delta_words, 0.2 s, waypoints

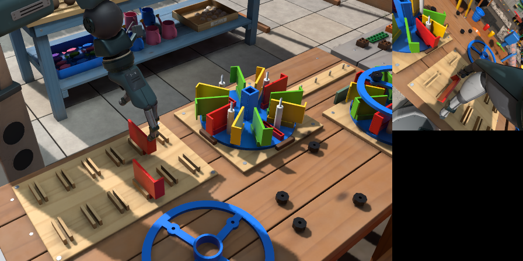R -129 582 750, -18 95 24, 68 30 -67, 96, tips 15 -10 123, 21 102 125, 4 104 126. Base. Camera 680, 0 64 77, 100 0 0

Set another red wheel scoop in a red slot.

R right 1 down 22 near 1t500500500i500502499m500500500
